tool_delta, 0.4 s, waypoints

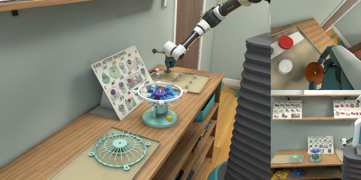R 212 595 1624, 0 100 0, 20 0 98, 29, tips 16 16 107, 16 77 108, 6 45 63, -11 43 56, -22 42 51. Base. Camera 627, -1 41 91, 100 2 0

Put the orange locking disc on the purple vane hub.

R500370455501502463485t500505499i501494499m500500500r500499500l500500500 B500500500
